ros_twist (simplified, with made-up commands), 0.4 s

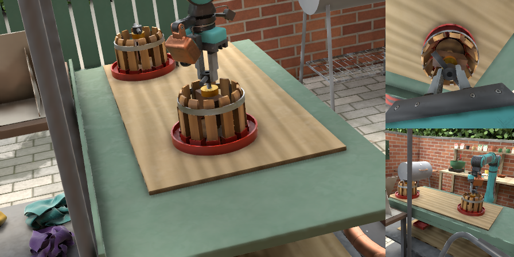R 641 190 179, 1 0 -100, -80 60 -1, 29. Base. Camera 521 1639 711, 11 -90 -42, -99 -6 -12

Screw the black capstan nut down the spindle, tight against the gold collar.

twist: {linear: {x: 0.001, y: 0.000, z: -0.025}, angular: {x: 0.00, y: 0.00, z: 0.00}}
gripper: {position: 0.000}
cmd_vel: {linear: {x: 0.000, y: 0.000}, angular: {z: 0.000}}
